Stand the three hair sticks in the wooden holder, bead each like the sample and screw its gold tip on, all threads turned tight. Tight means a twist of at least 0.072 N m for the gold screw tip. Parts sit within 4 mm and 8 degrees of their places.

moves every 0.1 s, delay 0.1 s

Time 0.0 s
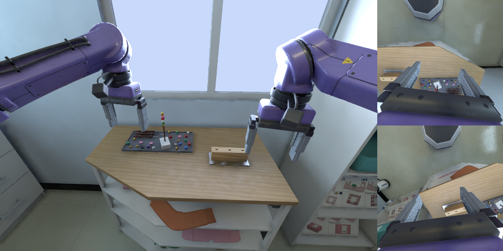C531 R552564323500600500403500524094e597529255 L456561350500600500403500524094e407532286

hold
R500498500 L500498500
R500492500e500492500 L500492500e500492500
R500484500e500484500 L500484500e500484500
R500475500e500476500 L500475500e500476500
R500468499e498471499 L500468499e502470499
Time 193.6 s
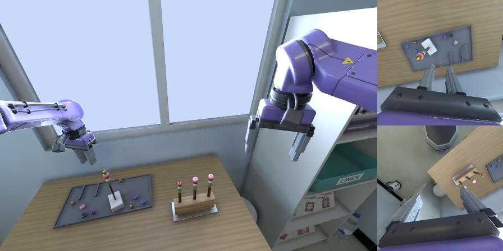C531 R552564323500600500403500524094e597529255 L395613364501600500401501517030e408531286

L443545489500497501500
L455556487500497501500
L470565487
L484570486500498501500
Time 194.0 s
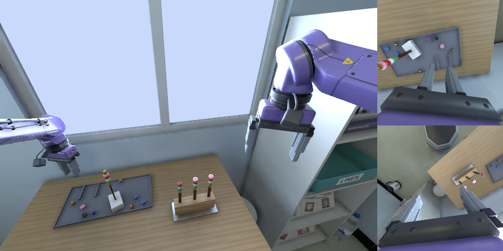C531 R552564323500600500403500524094e597529255 L380629360501600499401501514030e400539287

L496573486
L503572486e492526512
L507568487501499500500
L507558490
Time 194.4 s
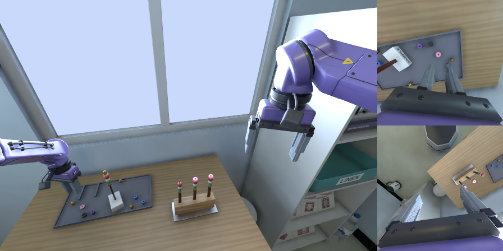C531 R552564323500600500403500524094e597529255 L379652356500600499401500513030e397547291

L505544493501499500500
L503528497
hold
L501505500
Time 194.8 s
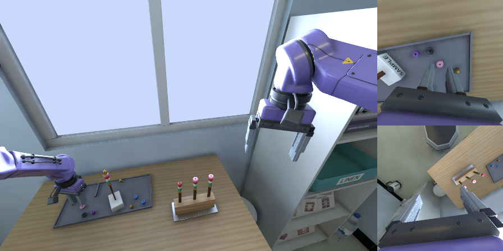C531 R552564323500600500403500524094e597529255 L380663354500600500401500512030e397553294

L501501500
hold
hold
L500505499
L500510499500499500500
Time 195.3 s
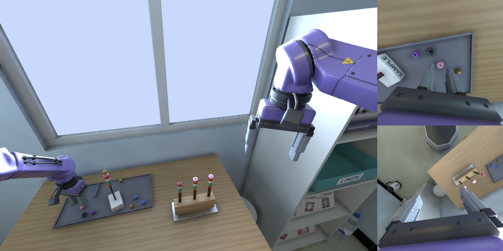C531 R552564323500600500403500524094e597529255 L380664354500600500401500512030e397553294

L500516499
L500519499
L500518499
L500513500
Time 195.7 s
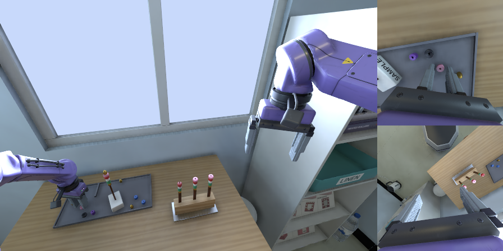C531 R552564323500600500403500524094e597529255 L380669354500600500401500511030e397556296

L500508500
hold
hold
hold
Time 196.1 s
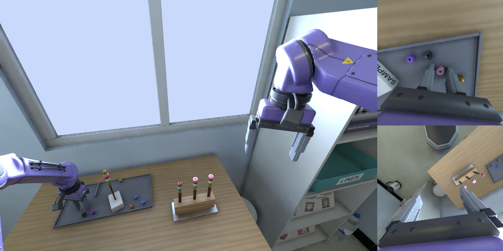C531 R552564323500600500403500524094e597529255 L380671354500600500401500511030e397558296

L500500500500500500470
hold
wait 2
L500499500
L500493500
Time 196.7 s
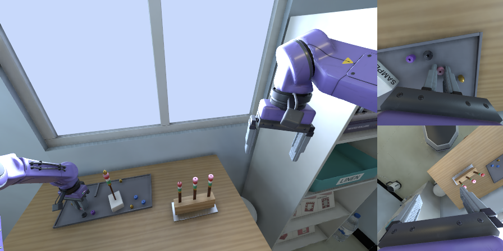C531 R552564323500600500403500524094e597529255 L380671354500600500401500511019e397558296

L502485499
L510473494
L520464486
L536462477
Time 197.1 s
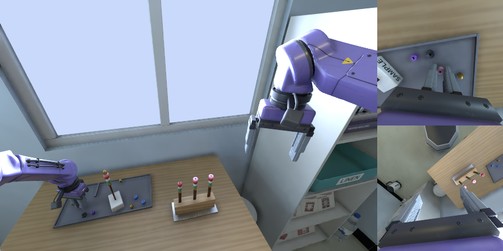C531 R552564323500600500403500524094e597529255 L383665352500600500401500511019e398551294

L548466468e519451481
L558471464
L563474464
L567475470
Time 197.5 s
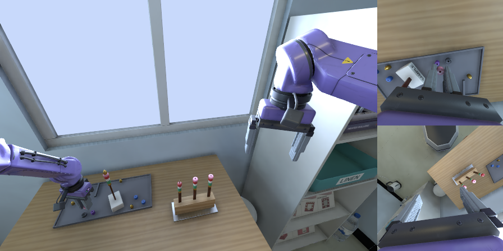C531 R552564323500600500403500524094e597529255 L399655343500600501401500511019e405536289

L569475478
L571473488
L572472497
L572470504e536481496
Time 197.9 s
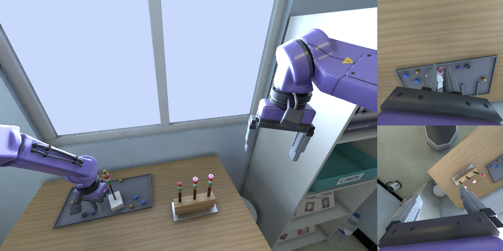C531 R552564323500600500403500524094e597529255 L420646338499600500401499511019e418525286

L572469508e535484496
L571468511
L570467512
L570467514
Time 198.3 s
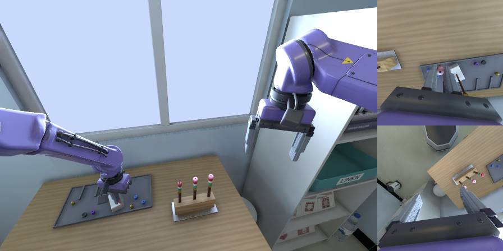C531 R552564323500600500403500524094e597529255 L442636341499600500401499511019e430520285

L571467514
L571467515
L570467515
L569467515
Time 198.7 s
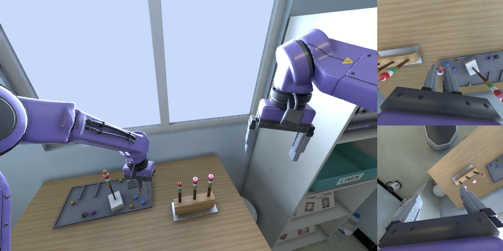C531 R552564323500600500403500524094e597529255 L464626346499600500401499511019e441519284

L569467515
L566469514
L560473513
L546484509
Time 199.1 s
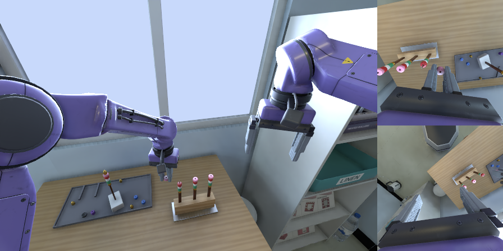C531 R552564323500600500403500524094e597529255 L485616351499600500401499511019e452520285

L530496506
L515503503
hold
hold
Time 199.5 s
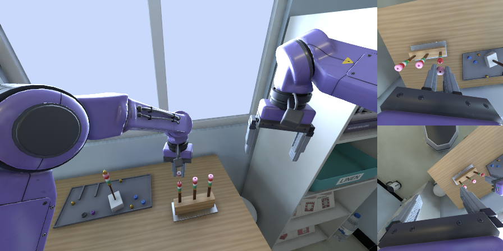C531 R552564323500600500403500524094e597529255 L493615352500600500401500511019e456522287

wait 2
L500505498
L499509497
L499515496
L499517496
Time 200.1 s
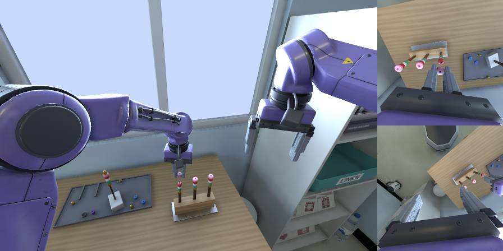C531 R552564323500600500403500524094e597529255 L493617352500600500401500511019e457522287

L500516497
L500513498
L499511500
L499511500
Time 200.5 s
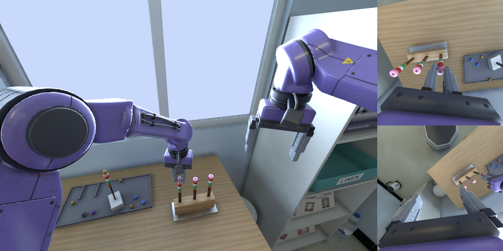C531 R552564323500600500403500524094e597529255 L492622351500600500401500511019e457523289

L499510500
L499508500
hold
hold
